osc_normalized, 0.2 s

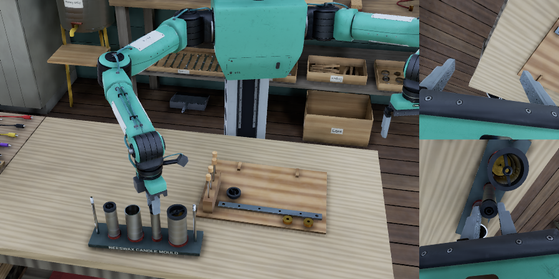R 745 -386 926, -1 0 -100, 92 39 0, 28. L 622 356 1048, 0 0 -100, 0 -100 0, 110. Camera 1808 -307 1923, -81 6 -59, 8 100 -1

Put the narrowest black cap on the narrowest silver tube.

[0.000, 0.001, -0.027, 0.000, 0.000, 0.000, 1.00, 0.000, 0.000, 0.000, 0.000, 0.000, 0.000, -1.00]
